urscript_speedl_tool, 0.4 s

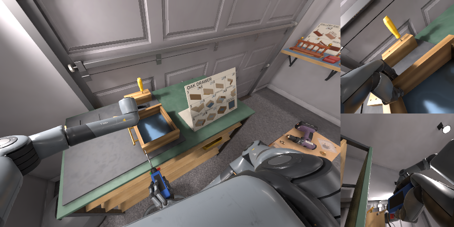R -56 578 99, -52 -2 86, -70 -57 -44, 34, tips 0 21 121, 25 66 123, 6 77 124, -14 68 120. L -225 562 476, -1 100 1, 44 1 -90, 8, tips 17 -31 123, 24 -55 124, 6 -55 124, -13 -54 121. Base. Camera 633, 0 75 66, 100 0 0

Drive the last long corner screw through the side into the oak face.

speedl(in_tool([0.000, 0.001, -0.002, 0.00, 0.00, 0.00]), a=5) # right
rq_move(205) # right
set_thumb([0.000, 0.000, 0.000]) # right
set_index([0.000, 0.000, 0.000]) # right
set_middle([0.000, 0.000, 0.000]) # right
set_ring([0.000, 0.004, 0.004]) # right
speedl(in_tool([0.000, -0.001, 0.002, 0.00, 0.00, 0.01]), a=5) # left
rq_move(255) # left
set_thumb([0.000, 0.000, 0.000]) # left
set_index([0.000, 0.000, 0.000]) # left
set_middle([0.000, 0.000, 0.000]) # left
set_ring([0.000, 0.000, 0.000]) # left
set_base([0.000, 0.000, 0.000])
